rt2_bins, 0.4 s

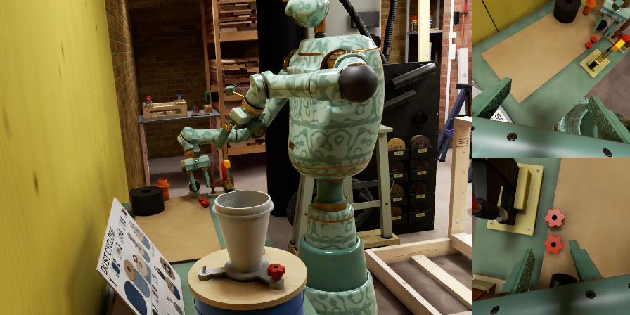R 471 -217 883, -14 33 -93, 93 38 -1, 51. L 391 213 1153, 38 -47 -80, -78 -62 -1, 110. Base. Camera 595 1560 1436, -15 -96 -24, -98 17 -6

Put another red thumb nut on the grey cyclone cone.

0 128 128 120 128 128 135 138 128 128 128 128 128 128 0 128 128 128
